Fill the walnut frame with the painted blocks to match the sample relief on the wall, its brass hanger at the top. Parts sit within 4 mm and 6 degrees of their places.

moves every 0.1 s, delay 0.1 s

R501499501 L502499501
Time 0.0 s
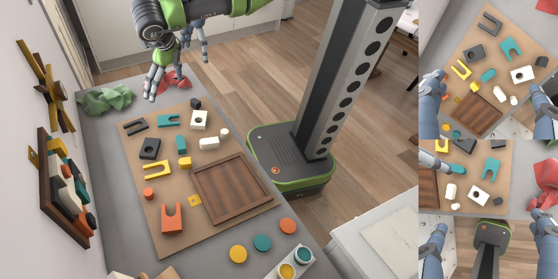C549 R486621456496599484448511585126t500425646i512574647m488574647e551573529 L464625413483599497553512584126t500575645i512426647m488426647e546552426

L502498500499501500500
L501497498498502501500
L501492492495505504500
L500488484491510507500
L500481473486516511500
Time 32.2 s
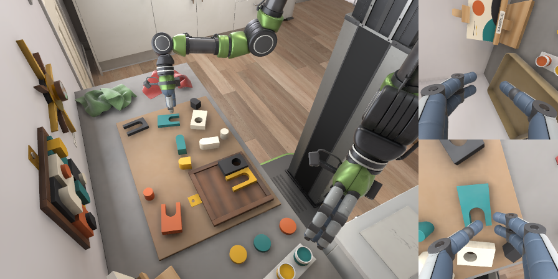C549 R460673442500600503487497599016t500483645i512516647m488516647e544616469 L546614292444550434533586538036t500527645i512474647m488474647e618619376

R501502500t500498501i500501500m500501500
R501504500
R501511500t500499500
R501518500i500501500
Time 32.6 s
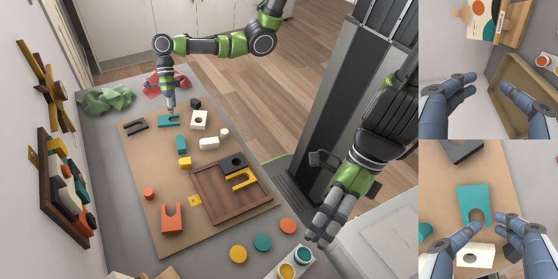C549 R460674442500600503487497599018t500482646i512517647m488517647e544616469 L546614292444550434533586538036t500527645i512474647m488474647e618619376

R501523500500501500500
R501524501
R501518501
R501512501
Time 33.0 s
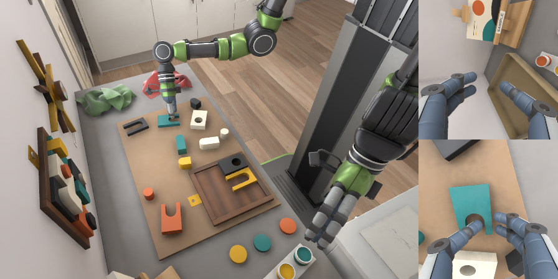C549 R460682442500600503488497599018t500482645i512517647m488517647e543616469 L546614292444550434533586538036t500527645i512474647m488474647e618619376

hold
R501502500
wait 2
Rt500505500i500495500m500494500
hold
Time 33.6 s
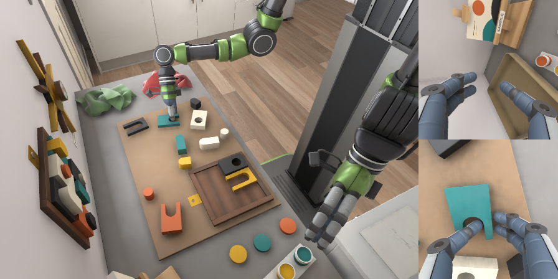C549 R460683442500600503488497599018t500482645i512517647m488517647e543616469 L546614292444550434533586538036t500527645i512474647m488474647e618619376

Ri500495500m500494500
Rt500501499i500498499m500498499
Rt500505498i500496498m500496498
Rt500509496i500494497m500493497
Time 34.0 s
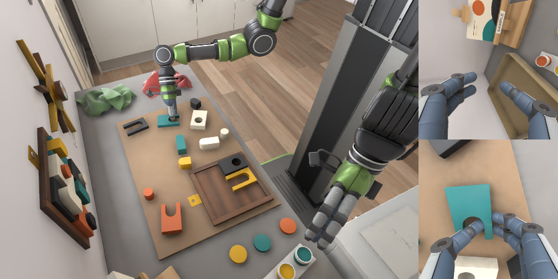C549 R460683442500600503488497599011t500485646i512513647m488513647e543616469 L546614292444550434533586538036t500527645i512474647m488474647e618619376

Rt500510496i500493497m500492497
Rt500510496m500492497
R501497500
R501494500
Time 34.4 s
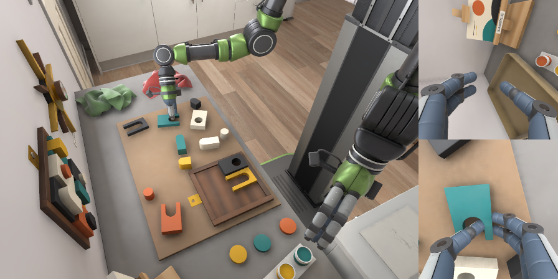C549 R460683442500600503488497599009t500487645i512512646m488512647e543616469 L546614292444550434533586538036t500527645i512474647m488474647e618619376

R501484500
R501470500
R501455497500497503500
R501444492499492507500
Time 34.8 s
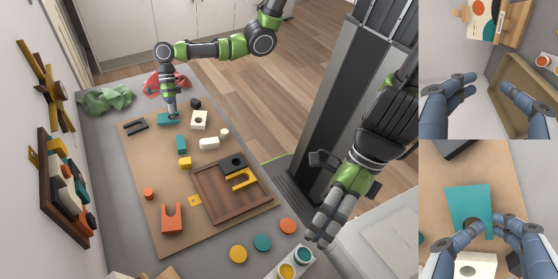C549 R460677442499600503488497599009t500487645i512512646m488512647e544616469 L546614292444550434533586538036t500527645i512474647m488474647e618619376

R502445484497484514500
R503454475495475522500
R505469466495467529500
R507483461496462534500
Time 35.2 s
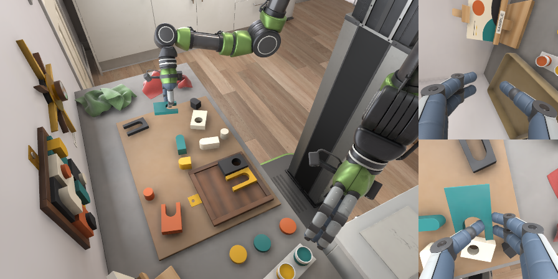C549 R460661436482598498469496595009t500487645i512512646m488512647e551618469 L546614292444550434533586538036t500527645i512474647m488474647e618619376

R508493458498460537500
R508499458499460537500
R509501459502461537500
R509501460504462536500
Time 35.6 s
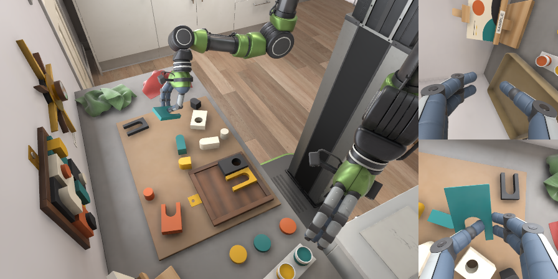C549 R461658422448583480435477573009t500487645i512512646m488512647e562619470 L546614292444550434533586538036t500527645i512474647m488474647e618619376

R511501461507464535500
R511501462509466533500
R512500462512468530500
R513501463514469527500
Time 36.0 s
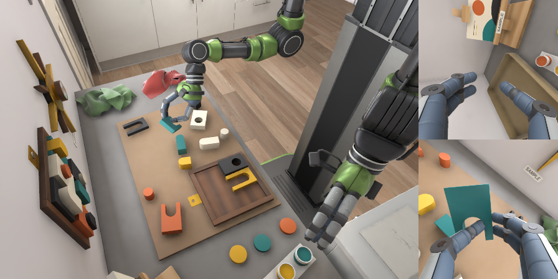C549 R464658410433564463427449545009t500487645i512512646m488512647e568619472 L546614292444550434533586538036t500527645i512474647m488474647e618619376

R514500464516470525500
R515500465519471522500
R516499466521471519500
R517498467524472516500
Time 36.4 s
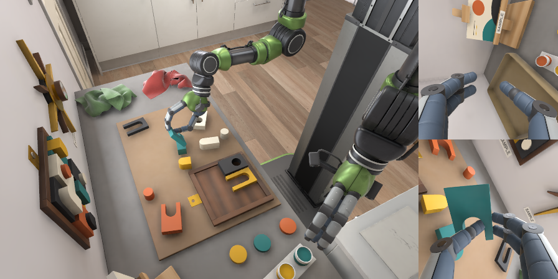C549 R468658396431551448439421504009t500487645i512512646m488512647e568619472 L546614292444550434533586538036t500527645i512474647m488474647e618619376

R518498468526472513500
R519498468528471510500
R520498469530470507500
R521498470533469504500
